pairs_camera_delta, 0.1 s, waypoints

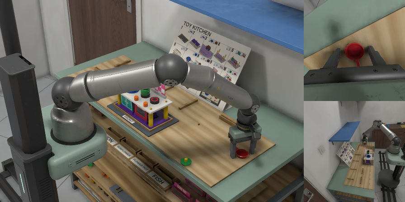R 342 196 1652, 1 84 55, -95 17 -25, 70. Base. Camera 1094, 0 -84 -55

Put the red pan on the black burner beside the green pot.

position x=+0 y=+0 z=-1 grip=-40 | base forward=+0 left=+0 turn_left=+0.0
